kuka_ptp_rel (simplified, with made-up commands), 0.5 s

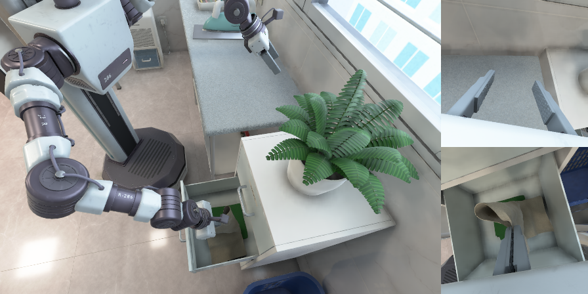R joints 83 46 -117 73 -31 6 -88, 642 -313 181, 38 26 -89, 51 -86 -3, 2. L joints 127 21 -116 94 -73 -9 -5, 671 173 541, 65 18 -74, 26 -97 -1, 76. Torso joints 538. Camera 694 -490 962, -17 53 -83, 94 34 2

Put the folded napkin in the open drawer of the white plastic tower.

R: PTP_REL {A1 -7.07, A2 -7.53, A3 -0.85, A4 -0.73, A5 2.46, A6 -3.48, A7 5.98}
R: GRIP(0.0)
L: PTP_REL {A1 -0.07, A2 0.00, A3 -0.03, A4 0.08, A5 0.02, A6 -0.10, A7 0.09}
SET_torso({t1 0.9})
